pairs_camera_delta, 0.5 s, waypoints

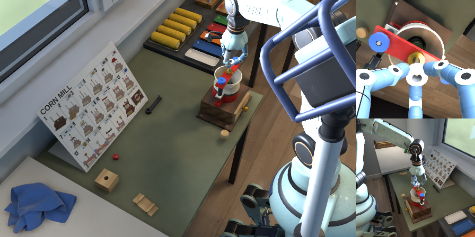R 196 -212 1355, 0 61 79, 50 -68 53, 21, tips 0 -17 146, 17 9 146, -16 9 146. Base. Camera 1190, 0 -62 -78

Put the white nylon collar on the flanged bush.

position x=+0 y=+17 z=+22 rotation rx=+0.1 ry=+0.0 rz=+0.0 grip=-15 thumb thumb_x=+0 thumb_y=+11 thumb_z=-5 index index_x=-17 index_y=-9 index_z=-9 middle middle_x=+15 middle_y=-6 middle_z=-8 | base forward=+0 left=+0 turn_left=+0.0
